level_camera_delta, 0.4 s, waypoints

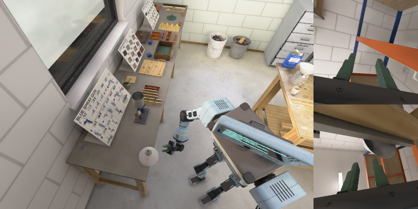R 65 1308 552, -68 -63 -37, -21 65 -73, 28. L 226 1125 -73, -98 21 -4, 4 0 -100, 44. Base. Camera 2079, 0 79 61, 100 -1 0

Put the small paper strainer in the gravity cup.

R498521479517536527500 B500500500
